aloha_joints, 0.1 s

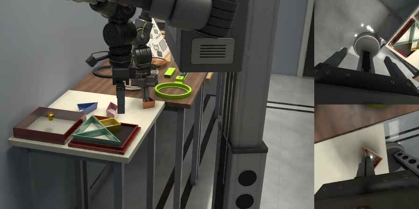R joints 44 82 -115 104 -26 -15 35, 160 -545 27, -9 4 -99, -92 39 10, 2. L joints 104 -1 -112 141 -65 -7 -133, 291 77 284, 0 0 -100, 0 -100 0, 110. Torso joints 884. Camera 327 1362 821, -10 -91 -39, -99 10 2
[1.819, -0.012, -1.950, 2.458, -1.135, -0.126, -2.318, 1.00, 0.771, 1.435, -2.003, 1.813, -0.447, -0.264, 0.608, 0.02, 0.884]

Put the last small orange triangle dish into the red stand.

[1.819, -0.011, -1.951, 2.458, -1.135, -0.126, -2.318, 1.00, 0.774, 1.435, -2.002, 1.817, -0.452, -0.267, 0.602, 0.00, 0.884]
